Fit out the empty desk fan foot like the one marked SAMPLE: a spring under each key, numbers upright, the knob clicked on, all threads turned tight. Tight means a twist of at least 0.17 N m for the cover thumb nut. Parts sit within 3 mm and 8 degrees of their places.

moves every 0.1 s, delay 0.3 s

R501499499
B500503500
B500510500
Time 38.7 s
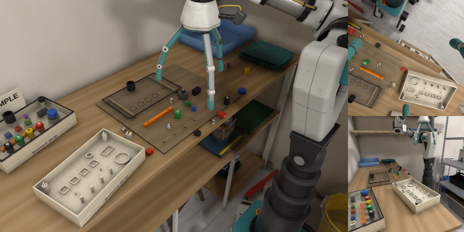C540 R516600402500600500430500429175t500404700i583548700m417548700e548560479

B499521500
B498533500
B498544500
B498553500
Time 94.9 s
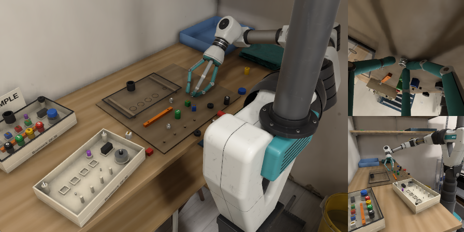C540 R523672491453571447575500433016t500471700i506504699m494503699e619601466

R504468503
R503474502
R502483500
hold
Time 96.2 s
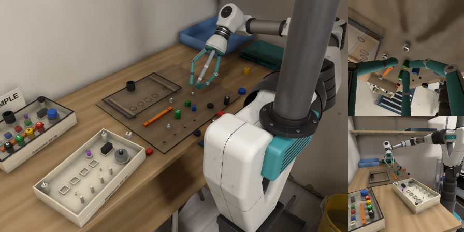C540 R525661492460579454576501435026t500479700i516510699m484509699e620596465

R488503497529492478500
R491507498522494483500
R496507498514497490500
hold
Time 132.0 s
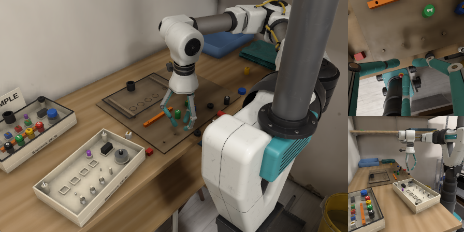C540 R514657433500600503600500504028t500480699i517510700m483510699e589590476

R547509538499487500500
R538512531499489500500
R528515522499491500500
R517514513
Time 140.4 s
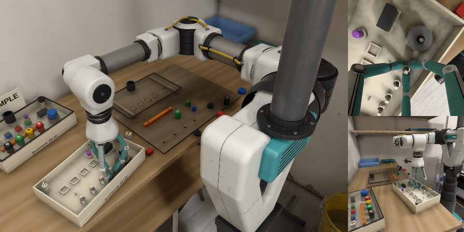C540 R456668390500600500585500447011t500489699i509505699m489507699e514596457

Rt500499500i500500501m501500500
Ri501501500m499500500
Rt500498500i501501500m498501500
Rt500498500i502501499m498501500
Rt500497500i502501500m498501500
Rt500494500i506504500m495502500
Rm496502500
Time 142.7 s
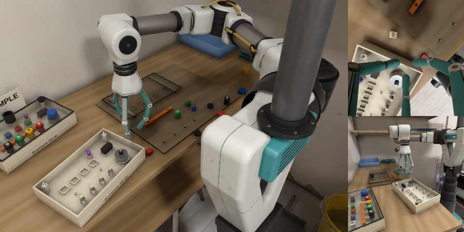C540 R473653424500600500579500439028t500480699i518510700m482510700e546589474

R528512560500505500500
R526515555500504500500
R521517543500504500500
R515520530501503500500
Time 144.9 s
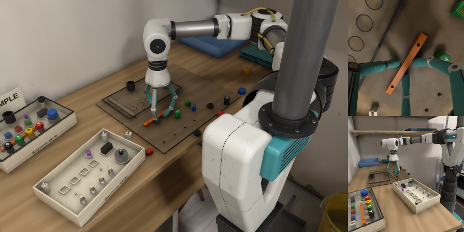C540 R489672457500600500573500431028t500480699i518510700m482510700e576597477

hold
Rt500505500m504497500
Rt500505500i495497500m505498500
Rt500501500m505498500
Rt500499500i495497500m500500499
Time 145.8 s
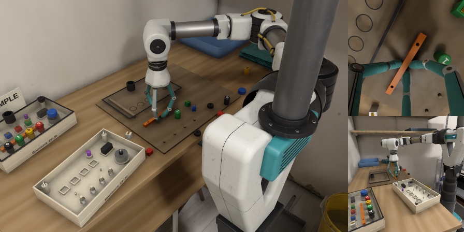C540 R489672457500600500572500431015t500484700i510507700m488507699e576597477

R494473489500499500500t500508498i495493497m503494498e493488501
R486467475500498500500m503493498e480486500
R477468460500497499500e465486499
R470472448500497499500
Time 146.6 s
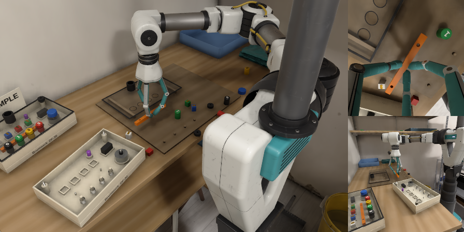C540 R480659443501600500575500434011t500486700i508507699m492506698e561591477

R463491435500495500500i497494498
R463493434500495500500
R463496434500495501500e439496470
R463498434499495501500
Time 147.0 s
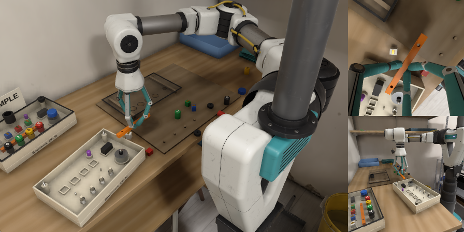C540 R468656423501600500578500438009t500486700i506507698m493507698e541590472

R463501435499495501500
R463504436499496500500
R465508439500496500500i498493498m504494498
R469513444500496500500
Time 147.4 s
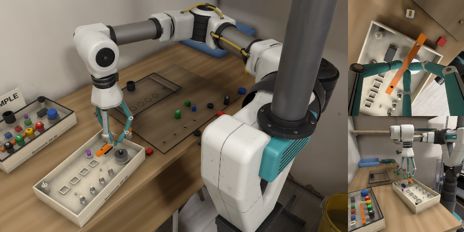C540 R456655403501600500582499442009t500486700i506507698m493507698e521589462

R476518456i496495498m504495498
R485523471500497501500
R492522484
hold
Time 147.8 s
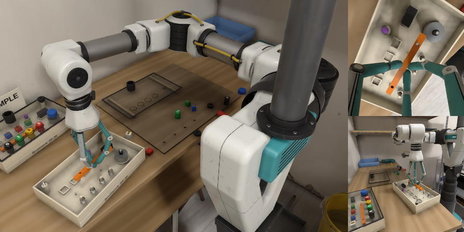C540 R445659385501600500584499446009t500486700i507506698m493506698e505590449

R499506497
hold
hold
hold
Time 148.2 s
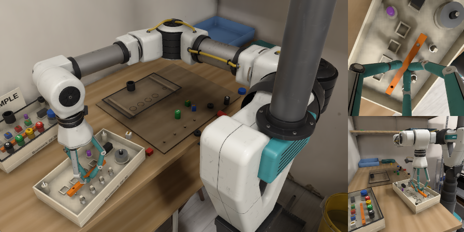C540 R443664381501600500585499447009t500486700i506507698m493507698e503593447

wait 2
R501500498502500504500
R503501498504500508500
R503501498504500508500
R502501498503500505500
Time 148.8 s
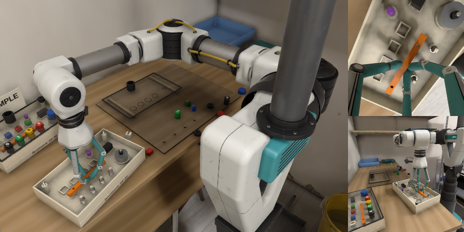C540 R442664382500600500585500447009t500486700i506507698m493507698e503593447

R501500498
hold
hold
R500500498
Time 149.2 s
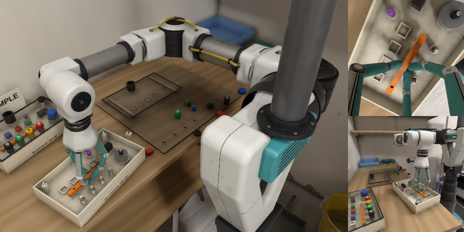C540 R443665382493600504585508447009t500486700i506507698m493507698e504592448

R500501498
R500502498500500501500
R500503499
R501504499
R500505499
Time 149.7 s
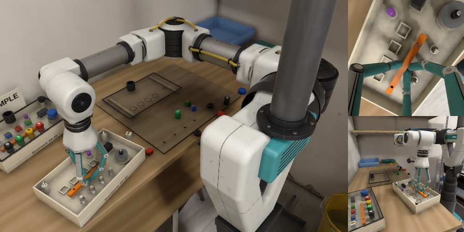C540 R443665381493600504585508447009t500486700i506507698m493507698e504592448

R500505499
R500505499
R500504498
R500504498
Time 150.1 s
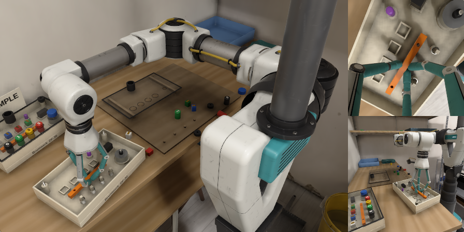C540 R443667382492600504585509447009t500486700i506507698m493507698e504593448

hold
R500501499
hold
hold
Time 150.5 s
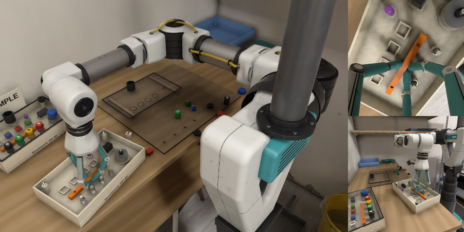C540 R443668381492600504585509447009t500486700i506507698m493507698e504594448

hold
hold
R501500499
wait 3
Rt500504499i498497499m502498499
Rt500501500i500500501m500500501
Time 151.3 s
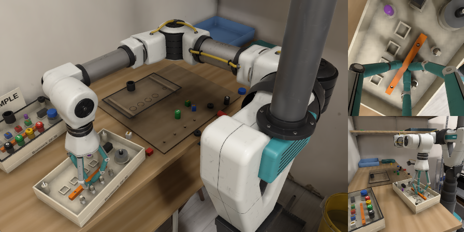C540 R443669382492600504585509447011t500485700i506507699m493507699e504594448

Rt500499500i501500500m499500500
Rt500498500i502501500m498501500
Rt500498500i503501500m497501500
Rt500498500i503501500m497501500
Rt500497500i504502500m496502500
Rt500499499i505501500m496501500
Ri505501501m496501501
Ri504500501m497500501
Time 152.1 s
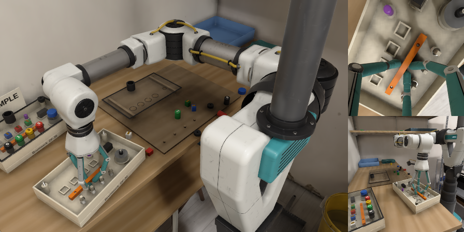C540 R443669382492600504585509447017t500482700i510509699m489509698e504594448

R500494500m498500501
R501484502500499499500
R506477512500497499500m499500500
R513474527500495498500
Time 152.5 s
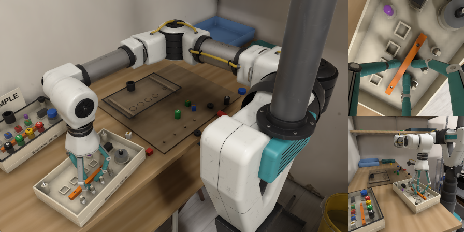C540 R443669382492600504585509447023t500482699i515509699m485509699e504594448

R520477543500493498500
R525482555500491497500
R528487562499490497500
R529490565499489497500
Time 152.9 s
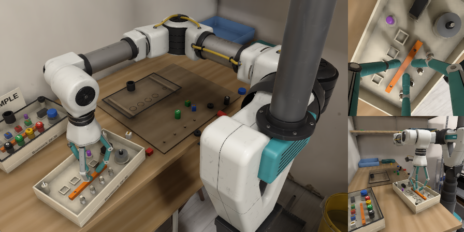C540 R446662389493600504587507451023t500482699i515509700m485509699e509590453

R530493566499489497500
R530496566500489497500
R529500562500489497500
R526503557500490497500
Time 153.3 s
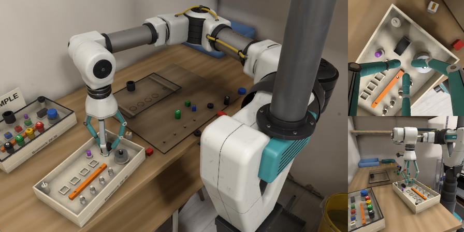C540 R456658409496600502592504461024t500482699i515509700m485509699e526589465

R521509546499491497500
R514514533500493498500
R509516519500495498500
hold
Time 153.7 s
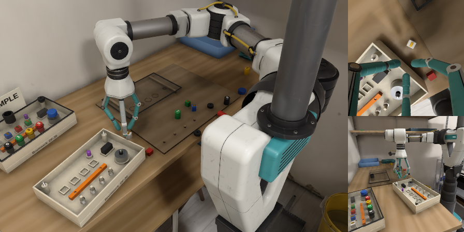C540 R465659428499600500596501472024t500482699i515509700m485509699e542590473

hold
hold
hold
hold
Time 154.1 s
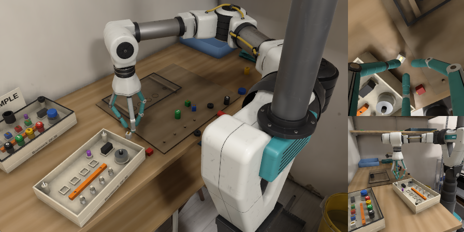C540 R467663433500600500597500476024t500482699i515509700m485509699e546592474

hold
hold
R499498498
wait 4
Rt500497500i498499501m502499501
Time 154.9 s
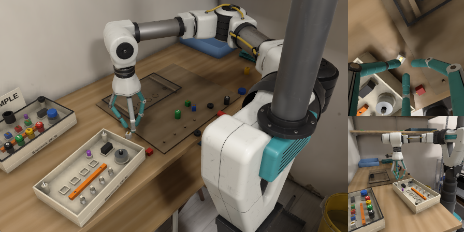C540 R467663433500600500597500476024t500482699i515509700m485509699e546592474

hold
Rt500496500
Rt500496500i497498500m502498500
Rt500496500i497498500m502498500
Rt500496500i497498500m503498500
Rt500496500i497498499m503499500
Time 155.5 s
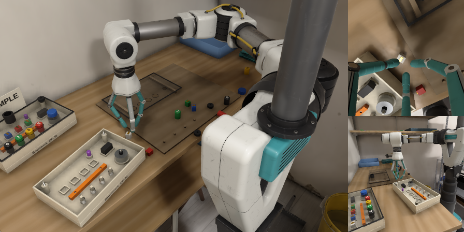C540 R467663433500600500597500476023t500478699i513508700m486508700e546592474

Rt500496500i496498499m503498500
Rt500496500i497498499m503498499
Ri497498500m503498500
Rm503498499
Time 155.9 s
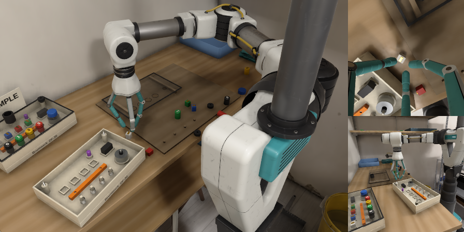C540 R467663433500600500597500476021t500472699i509506700m490506700e546592474

hold
hold
R500505499500501500500m501500500
R500511499500502500500
R500518499
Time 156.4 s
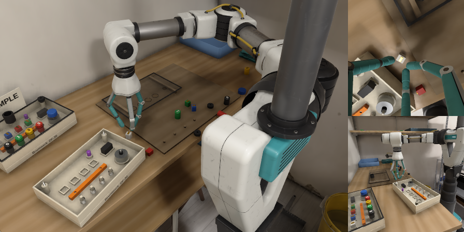C540 R467663433500600500597500476018t500469699i506504700m494503699e546592474

R500520499
R500519499e502507500
R500514498
R499509499
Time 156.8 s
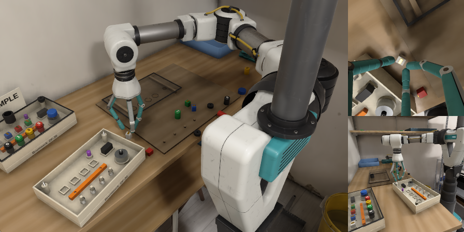C540 R467668433500600500597500475017t500469699i506504700m494503699e546595473

R498505499
hold
hold
hold
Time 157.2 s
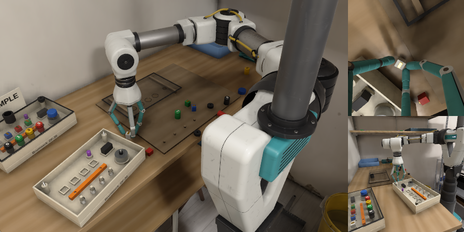C540 R467672433500600500597500475017t500469699i506504700m494503699e546596473

hold
Rt500502501
hold
Rt500502501
Rt500504500
Rt500504500
Rt500504500
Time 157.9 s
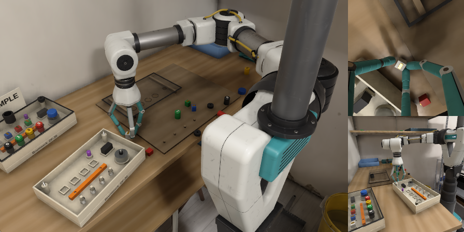C540 R467672433500600500597500475016t500471700i506504700m494503699e545596473

Rt500504500
Rt500505499i499499499m501499500
Rt500506499i498498499
Rt500506499m501497500
Rt500506499i498496499
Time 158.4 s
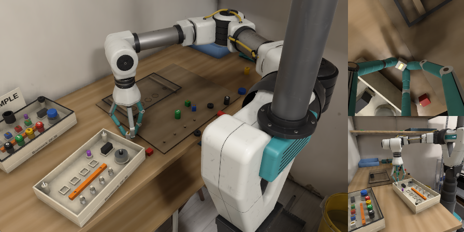C540 R467672433500600500597500475013t500476700i506504700m494504700e545596473

Ri497495498m502496499
Rt500506499i498495499m502495499
hold
R500493499
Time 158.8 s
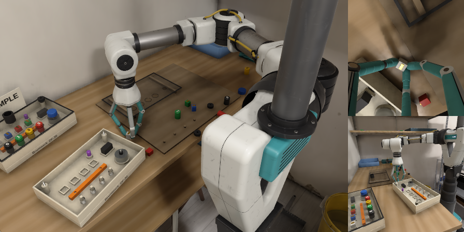C540 R467672433500600500597500475012t500477700i506504700m494504700e545596473

R500482498500498500500
R496470493500493500500
R490459484500486500500
R482456472500479500500
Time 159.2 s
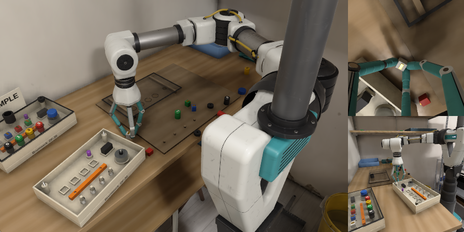C540 R467671433500600500597500475012t500477701i506504700m494504700e545595473

R474458459500474500500
R468463449500471500500
R464470443500469500500
R462477440500467500500
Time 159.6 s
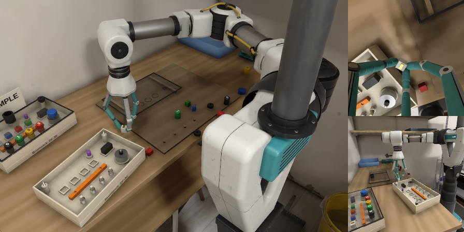C540 R462658427500600500600500494012t500477701i506504700m494504700e538589471

R461483439500466500500
R461489438500465500500
R461495437500466500500
R461502437500466501500
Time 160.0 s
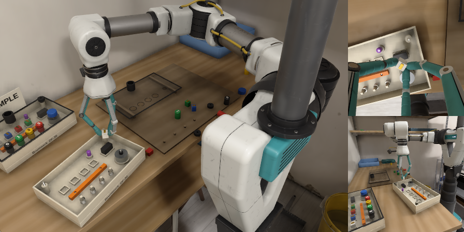C540 R450650409500600500596500529012t500476701i506504700m494504700e520585461

R461509438500468501500
R465518444500469501500
R470526453500471501500
R479532466500476501500
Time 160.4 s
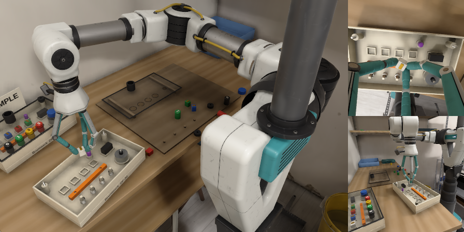C540 R437650390501600500578499562012t500476701i506504700m494504700e503584447

R487533480500481501500
R495526490500488501500
R498516496
hold
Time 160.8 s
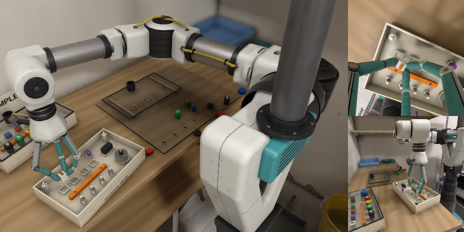C540 R428659377501600501558499582012t500476701i506504700m494504700e494589436

R501502498500499500500
hold
hold
R501499500499501500500
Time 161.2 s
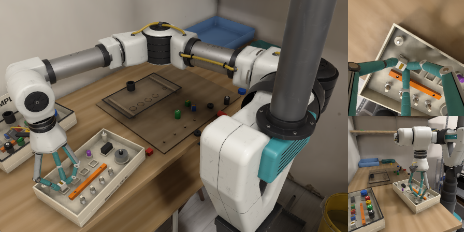C540 R428663376500600500553500585012t500476701i506504700m494504700e494591436

R502500501498502500500
R502501501
R501503500
R500504499
R500505499
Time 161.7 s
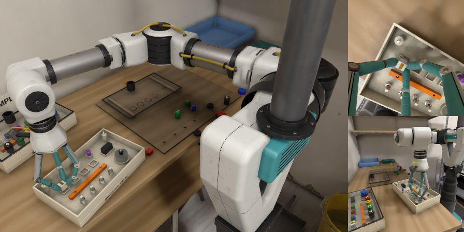C540 R428663377500600499554501584012t500476701i506504700m494504700e495592437

R500506499
R500505499
R500505499
R500504499
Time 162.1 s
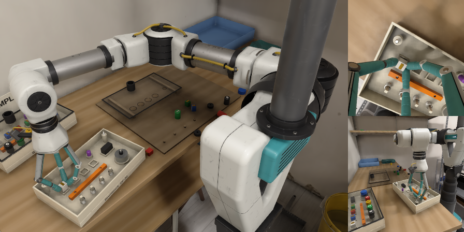C540 R428665377500600499554501584012t500476701i506504700m494504700e495593437

R500503499
hold
hold
Rt500497499i500500499m500500499
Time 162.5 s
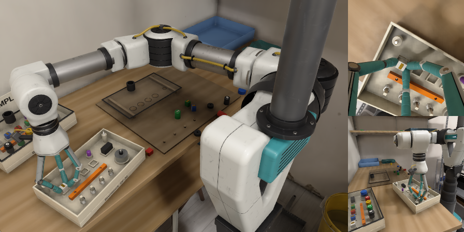C540 R428667377500600499554501584012t500476701i506504700m494503700e495594437

Rt500498499
Rt500498499
Rt500496500
Rt500495501
Rt500495501
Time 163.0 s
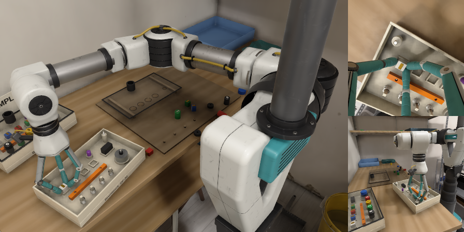C540 R428667377500600499554501584014t500474700i506504699m494504699e495594437

Rt500497500
Rt500498500
hold
hold
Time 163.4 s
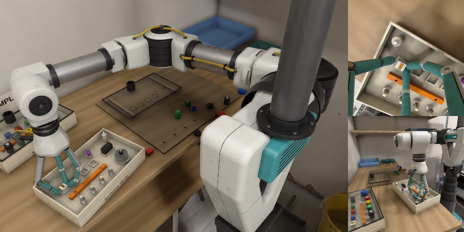C540 R428667377500600499554501584018t500468701i506504699m494504699e495594437

R502499500m500500499
R503499502
Rt500501500
R502496502t500502499
R503488501500501500500t500503499
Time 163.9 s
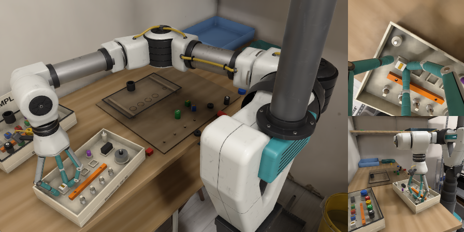C540 R428667377500600499554501584019t500467701i506504699m494504699e495594437

R506479504500502500500
R517476516500505500500
R530479529500507500500t500501500
R542484541500510500500
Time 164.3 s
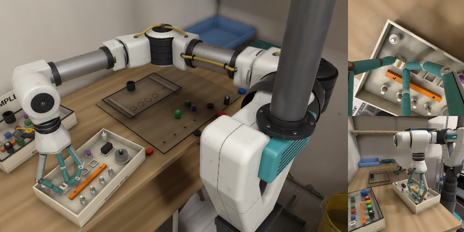C540 R429664378500600499555501584017t500470700i506504699m494504698e496592439

R550488548500511499500
R553490551500513499500
R554492552500514499500
R554493552500514499500
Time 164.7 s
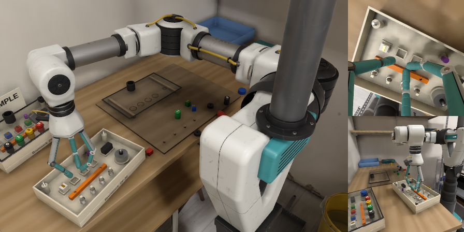C540 R440659389499600498562502578016t500471700i506504699m494504698e506590451

R554494552501515499500
R554495552501515499500
R554496552501516499500
R554497552500516499500e572497528
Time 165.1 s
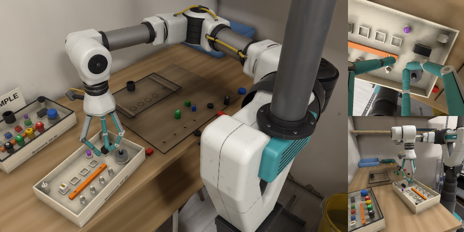C540 R458656406499600498574502568016t500471700i506504699m494504698e526589465

R554497552500517499500
R554497552500517499500
R554498551501517499500
R554499551501516499500
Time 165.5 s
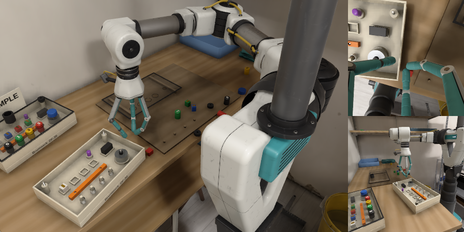C540 R476656423499600499585501553016t500471700i506504699m494504698e549588474

R553499551501516499500
R553500552500515499500
R553500552500515499500
R554502552500514499500e576499489
